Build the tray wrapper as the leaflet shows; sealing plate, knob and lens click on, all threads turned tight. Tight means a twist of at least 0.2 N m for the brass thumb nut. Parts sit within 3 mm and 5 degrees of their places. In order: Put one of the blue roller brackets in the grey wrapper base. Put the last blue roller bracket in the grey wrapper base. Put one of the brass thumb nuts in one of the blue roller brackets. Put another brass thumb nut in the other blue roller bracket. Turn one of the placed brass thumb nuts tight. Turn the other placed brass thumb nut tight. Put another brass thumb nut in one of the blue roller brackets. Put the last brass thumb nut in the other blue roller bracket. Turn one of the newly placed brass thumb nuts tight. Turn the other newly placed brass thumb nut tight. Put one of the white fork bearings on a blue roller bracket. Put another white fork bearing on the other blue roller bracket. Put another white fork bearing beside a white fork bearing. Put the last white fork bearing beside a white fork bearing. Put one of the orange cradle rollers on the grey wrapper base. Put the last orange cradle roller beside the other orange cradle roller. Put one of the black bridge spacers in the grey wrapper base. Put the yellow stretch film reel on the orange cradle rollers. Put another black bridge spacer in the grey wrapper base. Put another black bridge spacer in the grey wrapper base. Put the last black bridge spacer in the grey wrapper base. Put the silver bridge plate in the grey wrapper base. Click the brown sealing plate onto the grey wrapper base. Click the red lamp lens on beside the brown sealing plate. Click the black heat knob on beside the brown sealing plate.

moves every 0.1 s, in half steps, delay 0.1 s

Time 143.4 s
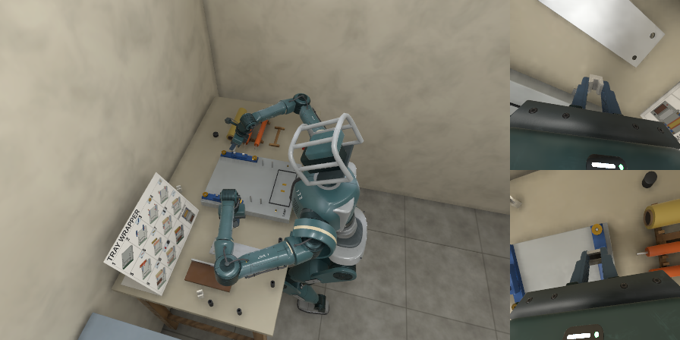C551 R455802530457590510525501597021e543760562 L462815426500600499400500498023e464758351

hold
R503500506 L498498509500502500500
R506500509500502498500 L494494520500504500500
R506500511 L489486539500508500500
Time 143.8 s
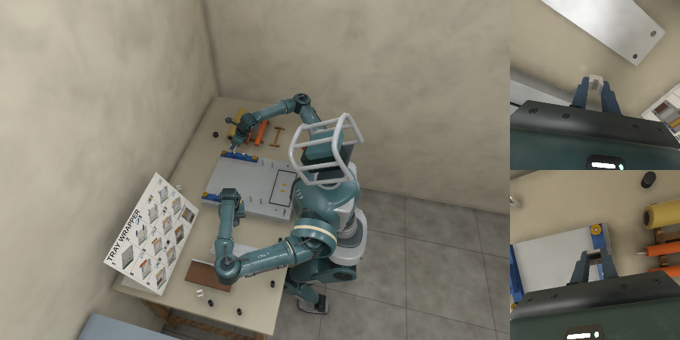C551 R456802531458590511525500597021e544760562 L461815428500600499400500500023e463758353

R506500509500502500500 L485476556500514500500
L479464571500518500500
L475456580502520500500
L474454585502520500500
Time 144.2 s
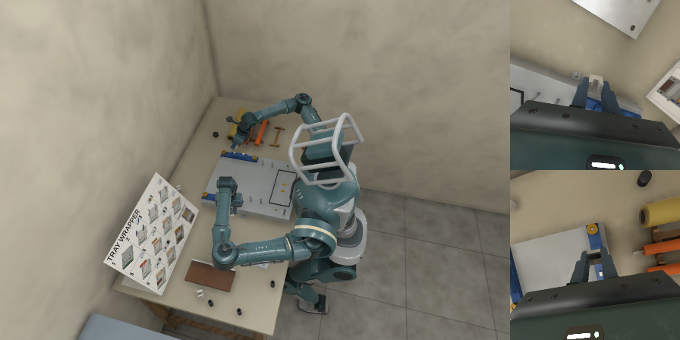C551 R456802532458590511526500597021e545760563 L456807444501600500401501514023e460755367

L476458584502520502500
L480472573500516502500
L483486558500512502500
L487494539502508500500
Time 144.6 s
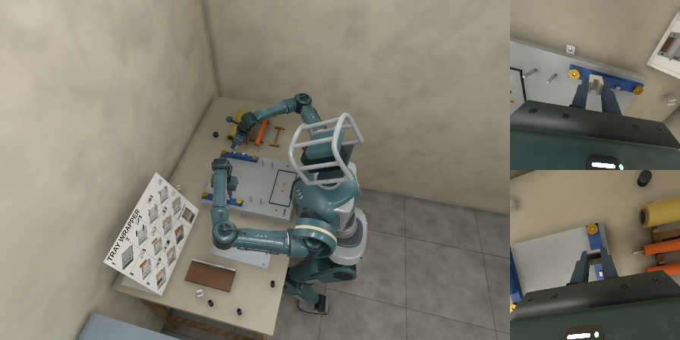C551 R456802532458590511526500597021e545760563 L452802458500600500403500525023e460752383

L492498522502506500500
L498502509
hold
hold
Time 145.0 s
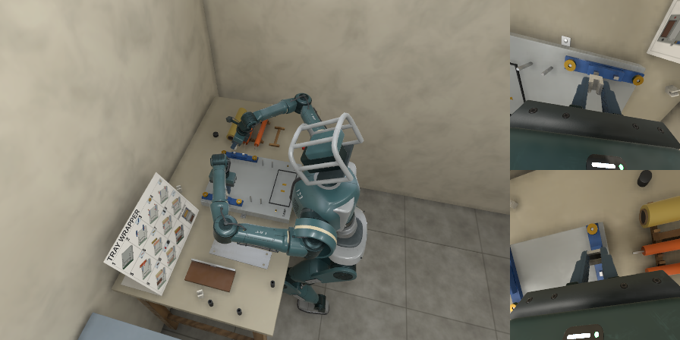C551 R456802532458590511526500597021e545760563 L451802460500600500404500526023e461753386

hold
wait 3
R498516500502500498500 L496514501
R498530498 L494528499498500500500
R498534498502500500500 L496534499
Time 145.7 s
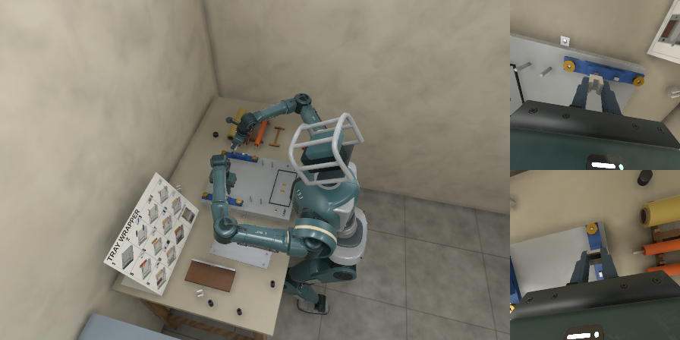C551 R456806532459590512526499597021e544761562 L451805460500600499404500526023e460754386

R500528500 L498528500
R500522500 L500520500
R500520500 L500518500
R500520500 L500520500
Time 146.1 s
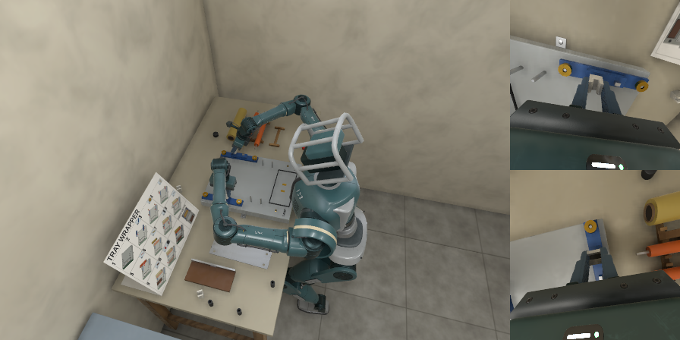C551 R456810532458590512526499597021e544763562 L451810460500600499404500526023e460756386

R500522502 L500524500
R500530502 L500530500
R500536502 L500534500
R500542502 L500542500
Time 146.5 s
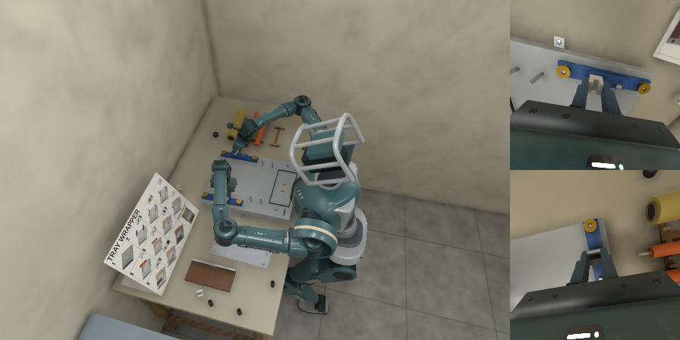C551 R456812532456589513526499597021e545764563 L451811460499600500404499526023e460758386

R500546502 L500546498
R500544502 L500542498
hold
hold
R500522502499500496500 L500522500498500498500
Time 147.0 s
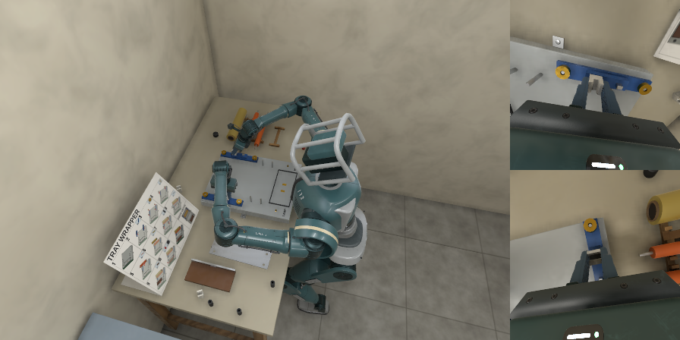C551 R456812532455589513526499597021e545764563 L451812460499600501404498526023e460758386

R500504502500500498510 L500504500500500500510
R500500500 L500500500
R498496500500500500500 L500498500
hold
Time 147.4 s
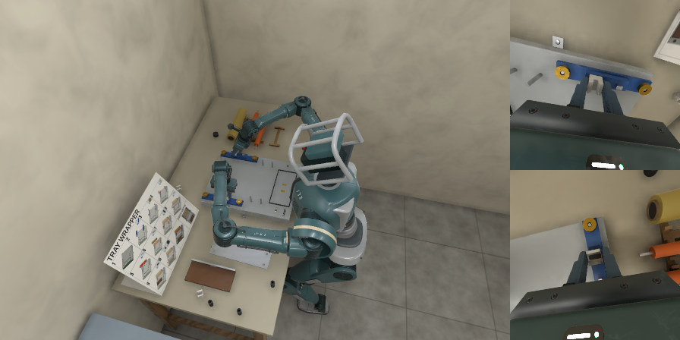C551 R456813532456589512526499597031e545765563 L451812460499600501403498526033e460758385

hold
R500496500 L500496500
R500488500 L500488500500500500507
R500470500 L500470500
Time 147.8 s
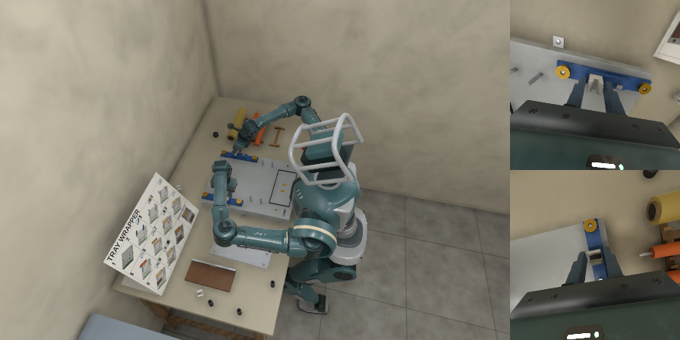C551 R456811532456589512526499597031e545764563 L451811460499600501404498526037e460757385

R498456498500500500509 L500456498500502500500
R488456490500496502500e489480496 L497454482502506498500
R474464481500492502500 L492462461501512494500
R448480465498488502500 L487476431502520491500
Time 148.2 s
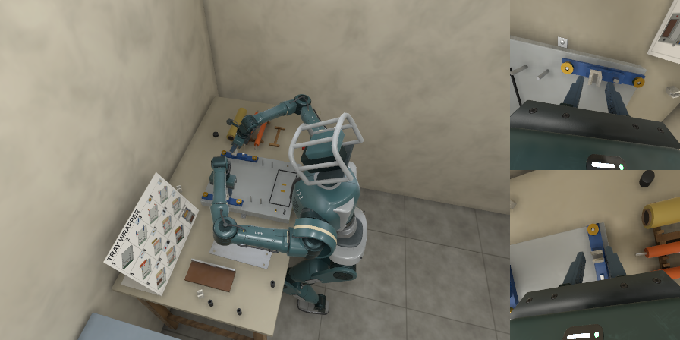C551 R454803531455588512524499597040e543760562 L450802458500600501404499529040e460753381

R428496453499484504500 L482490408504526489500
R415510441499482506500 L477502394506528489500
R408516437498480509500 L478508390506528489500e513514400
R406520437498480509500 L480512388506528489500
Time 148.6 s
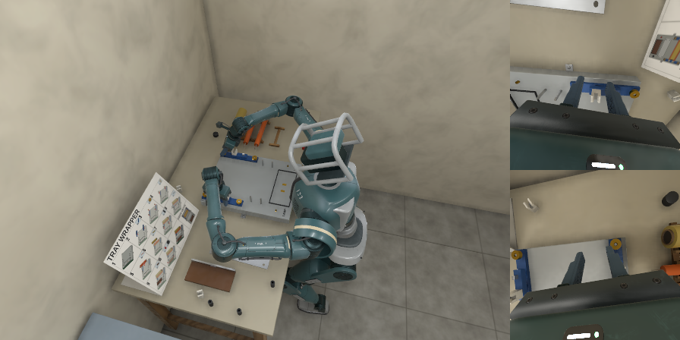C551 R438802520451587505512501599040e527761555 L446801438508600504412505547040e461756361

R406522437500480508500 L478516390506528489500
R406524437500480508500 L478518390506528489500
R406526437500480510500e432514442 L478518390506528489500
R406526439498482511500e435516437 L479520392508528490500
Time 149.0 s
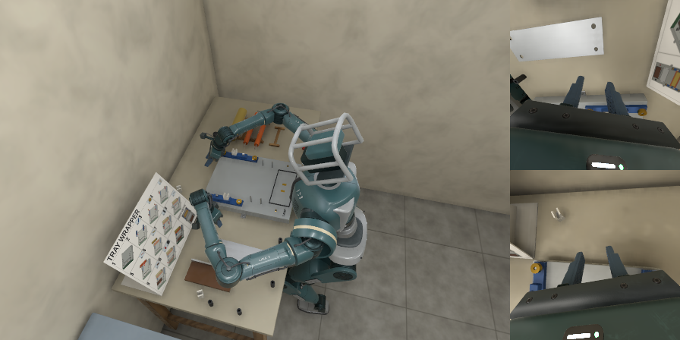C551 R416808505446584496495502600040e511764544 L441804411519598507426509566040e467760342

R406524439498482513500e437520431 L479520392510528490500
R408528438500480512500 L480522390510528490500
R408524438500482512500 L478520390510528490500
R420522446500484510500 L479522392510528490500
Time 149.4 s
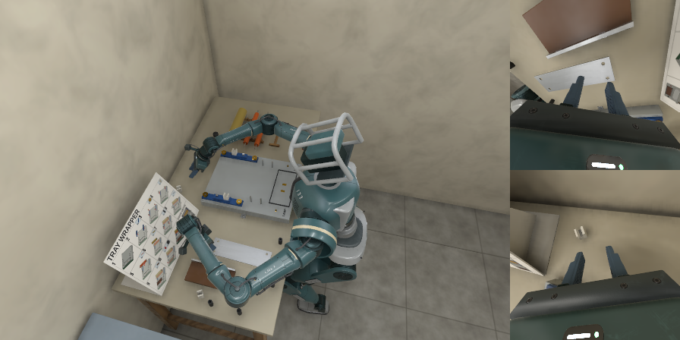C551 R398813493441580488483502598040e498769527 L438808391526596510439509579040e475765330

R435518458502488508500 L479522394510528490500
R456512474501492506500 L481524394513528491500
R475506485501496506500 L481522394513526491500
R489502496501498504500 L483520405511524494500
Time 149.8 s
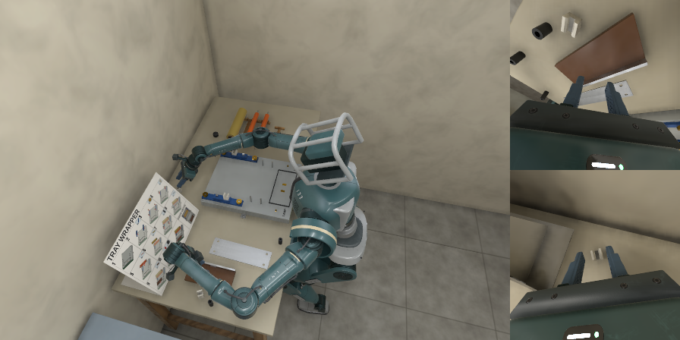C551 R386816485438577484475500597040e493772514 L433813368536593513457504590040e480767324

L485516425509520494500
L490510451506514497500
L495506473504508497500
L498502488
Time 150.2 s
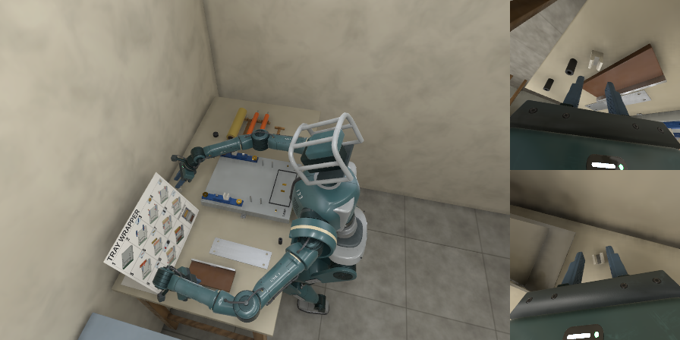C551 R386816485438576484474499597040e492772513 L431815354541590514468500595040e480768324

hold
L498500500
hold
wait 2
R498522500500498500500 L498522502498502502500
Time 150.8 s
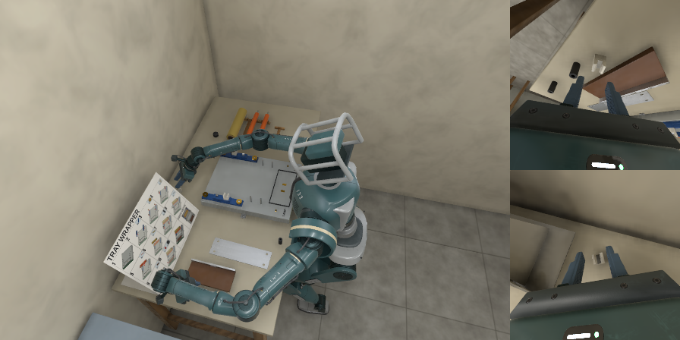C551 R386816485438576484474499597040e492772513 L430816353541590514469500595040e480768324

R498544502502494498500 L494542503e498506502
R498552500 L494548501498502500500
R498544500502498500474 L496540501498502500474
R500530500 L500528500
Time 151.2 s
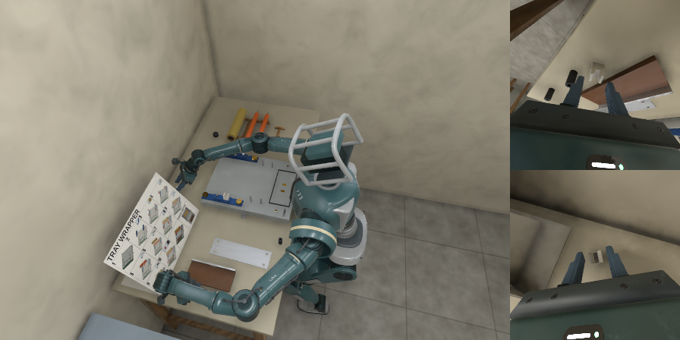C551 R385825485439577483471499596040e492777510 L429824353541591512471501596040e479770325

R500518502 L500518500
R500508500 L500508500
hold
hold
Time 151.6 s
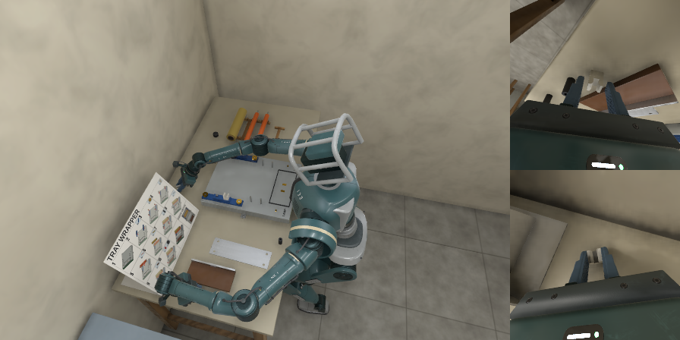C551 R385827485439577483471499596023e492778510 L429827353541591512471501596039e479771325

R502504500
R502498500 L500494500
R502490500500498500500 L500486500
R505470503500494500500 L501470506500496500500
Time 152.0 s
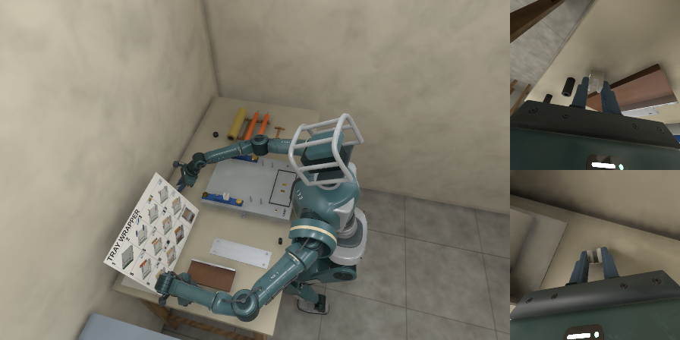C551 R385827485439577483471499596023e492778511 L429826353541591512471501596023e479771325

R516456509502490498500 L501458516500492500500
R538448519503482495500 L504452540498486502500
R561448531503476493500 L504450564499480504500
R580450543503470493500 L506452584499476504500
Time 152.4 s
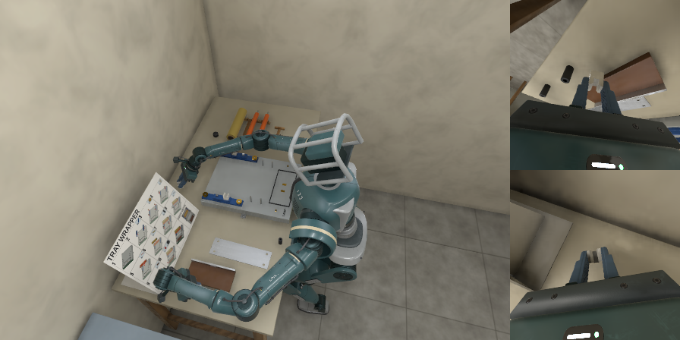C551 R393816489443579477460498592023e496773522 L430816361538591514461501592023e479768325

R591454547503466493500 L509458598500474502500
R597460550503464495500 L508464604500472502500
R599464550501464496500 L509468606500472502500e481488526
R600468552499464496500 L509470606500472502500e479484529
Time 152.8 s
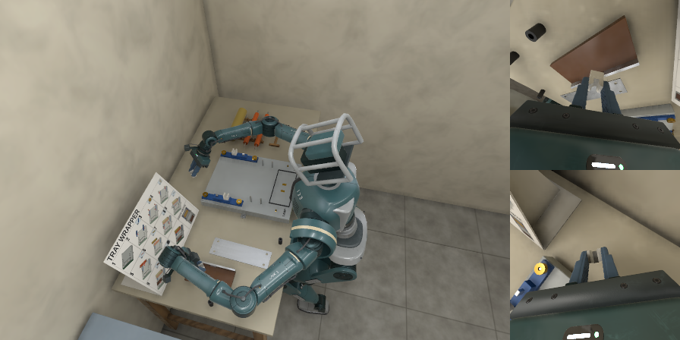C551 R413808499454582466438498579023e510770541 L432808383532592521444501583023e476766329

R600472552499464496500 L509474608500472502500
R602476551500464498500 L509478608500472502500
R602478553498464498500 L509478608502472500500
R602482553496464499500 L509480608502472500500
